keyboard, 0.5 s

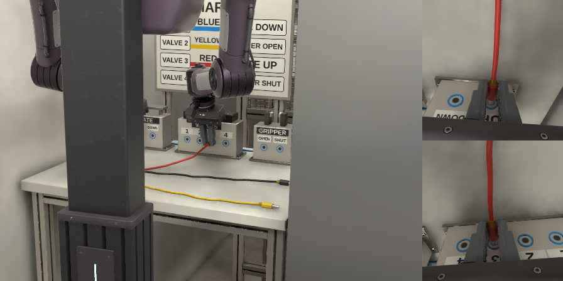R -2 418 1718, 11 95 29, -93 0 37, 13. L -247 418 1812, 10 96 27, -93 0 37, 13. Base. Camera 478, 0 24 97, 100 -1 0

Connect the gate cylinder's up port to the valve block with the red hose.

R> d8 r1 w19 x13 L> d8 r1 w19 x13 B -1 0 0.0
